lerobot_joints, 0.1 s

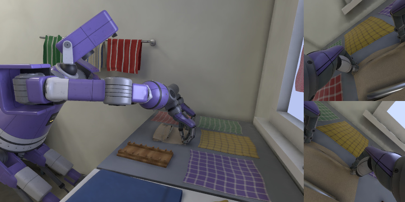R joints 130 4 -104 68 -118 68 -101, 667 57 795, -1 0 -100, 100 -10 -1, 0, tips 15 39 125, 21 50 126, 5 50 125, -13 47 121. L joints 97 39 -48 82 47 -74 27, 683 233 795, 0 0 -100, -100 6 0, 0, tips 15 -45 125, 22 -50 126, 6 -47 125, -13 -47 122. Torso joints 260. Base. Camera 593 -818 1157, -11 97 -21, 99 12 6
{"right_j1.pos": 130.3, "right_j2.pos": 4.1, "right_j3.pos": -103.8, "right_j4.pos": 68.2, "right_j5.pos": -117.9, "right_j6.pos": 68.2, "right_j7.pos": -100.8, "right_grip.pos": 0, "right_thumb_x.pos": 14.5, "right_thumb_y.pos": 39.2, "right_thumb_z.pos": 125.2, "right_index_x.pos": 21.4, "right_index_y.pos": 50.1, "right_index_z.pos": 125.6, "right_middle_x.pos": 4.8, "right_middle_y.pos": 50.5, "right_middle_z.pos": 125.1, "right_ring_x.pos": -12.6, "right_ring_y.pos": 47.0, "right_ring_z.pos": 121.4, "left_j1.pos": 97.0, "left_j2.pos": 39.1, "left_j3.pos": -48.2, "left_j4.pos": 81.9, "left_j5.pos": 47.0, "left_j6.pos": -73.9, "left_j7.pos": 26.8, "left_grip.pos": 0, "left_thumb_x.pos": 15.2, "left_thumb_y.pos": -44.9, "left_thumb_z.pos": 124.8, "left_index_x.pos": 22.4, "left_index_y.pos": -50.1, "left_index_z.pos": 125.6, "left_middle_x.pos": 6.1, "left_middle_y.pos": -46.5, "left_middle_z.pos": 125.5, "left_ring_x.pos": -12.7, "left_ring_y.pos": -47.3, "left_ring_z.pos": 121.9, "t1.pos": 260.0, "forward.pos": 0.0, "left.pos": 0.0, "turn_left.pos": 0.0}

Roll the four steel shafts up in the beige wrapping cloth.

{"right_j1.pos": 130.0, "right_j2.pos": 4.1, "right_j3.pos": -104.0, "right_j4.pos": 67.9, "right_j5.pos": -118.1, "right_j6.pos": 68.1, "right_j7.pos": -100.9, "right_grip.pos": 0, "right_thumb_x.pos": 18.1, "right_thumb_y.pos": 71.0, "right_thumb_z.pos": 110.4, "right_index_x.pos": 19.1, "right_index_y.pos": 32.9, "right_index_z.pos": 117.5, "right_middle_x.pos": 4.8, "right_middle_y.pos": 42.9, "right_middle_z.pos": 121.1, "right_ring_x.pos": -12.6, "right_ring_y.pos": 47.1, "right_ring_z.pos": 121.4, "left_j1.pos": 96.8, "left_j2.pos": 39.0, "left_j3.pos": -48.3, "left_j4.pos": 81.6, "left_j5.pos": 47.0, "left_j6.pos": -73.7, "left_j7.pos": 26.7, "left_grip.pos": 0, "left_thumb_x.pos": 18.1, "left_thumb_y.pos": -74.6, "left_thumb_z.pos": 110.7, "left_index_x.pos": 18.9, "left_index_y.pos": -31.2, "left_index_z.pos": 116.7, "left_middle_x.pos": 5.0, "left_middle_y.pos": -38.4, "left_middle_z.pos": 120.8, "left_ring_x.pos": -12.7, "left_ring_y.pos": -47.2, "left_ring_z.pos": 121.9, "t1.pos": 259.8, "forward.pos": 0.0, "left.pos": 0.0, "turn_left.pos": 0.0}
